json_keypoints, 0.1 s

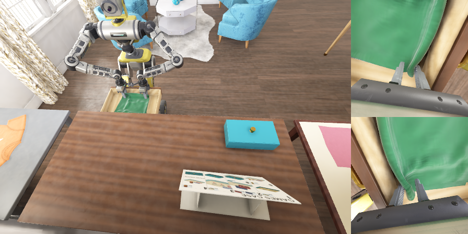R 306 -36 710, 8 0 -100, 100 -2 8, 28. L 310 147 710, 8 0 -100, -100 1 -8, 28. Base. Camera 1187 513 1674, -57 -9 -82, -7 100 -6
{"right": {"points": [296.6, -36.2, 829.7, 281.5, -35.4, 708.3, 329.8, -36.3, 711.9]}, "left": {"points": [301.0, 147.2, 829.5, 286.6, 147.4, 708.0, 334.0, 146.7, 711.7]}, "base": [0.0, 0.0, 0.000]}

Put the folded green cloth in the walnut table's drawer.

{"right": {"points": [301.8, -35.8, 834.0, 281.9, -35.4, 713.2, 330.3, -36.3, 715.0]}, "left": {"points": [305.4, 147.0, 832.8, 285.7, 147.9, 712.1, 333.2, 146.8, 713.7]}, "base": [-0.2, 0.0, 0.000]}
